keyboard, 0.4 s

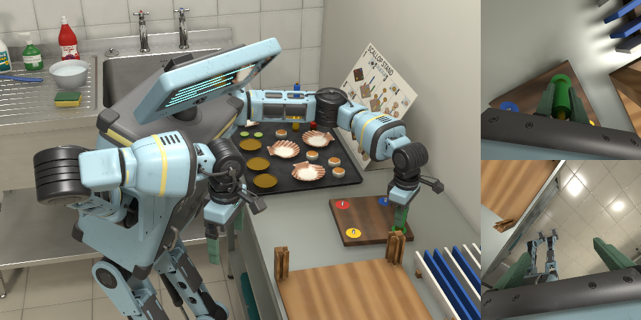R -42 902 1047, 0 100 0, -41 0 -91, 110. L 433 1133 1400, 0 100 0, -58 0 -81, 24. Base. Camera 2092, -1 55 83, 100 1 0

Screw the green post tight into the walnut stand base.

L> z15
